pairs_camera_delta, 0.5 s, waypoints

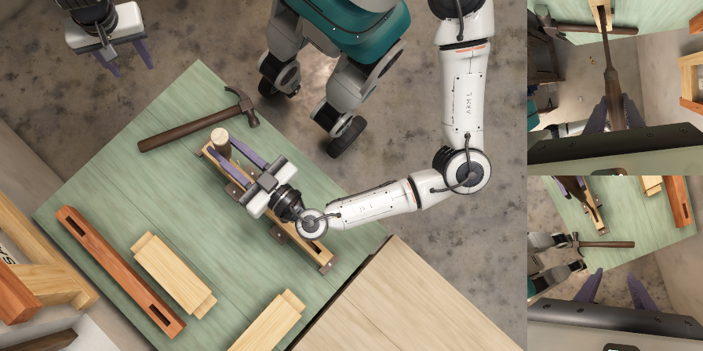R -269 -225 906, 4 22 98, -97 25 -2, 58. L -92 -66 941, -73 -64 25, -68 72 -16, 34. Base. Camera 1144, 0 -21 -98

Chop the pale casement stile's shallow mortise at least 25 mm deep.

R: position x=+18 y=+41 z=+56 rotation rx=+0.0 ry=-10.9 rz=-40.7 | L: position x=+0 y=+1 z=+4 rotation rx=-0.4 ry=+0.5 rz=-0.1 grip=-10 | base forward=+0 left=+0 turn_left=+0.0
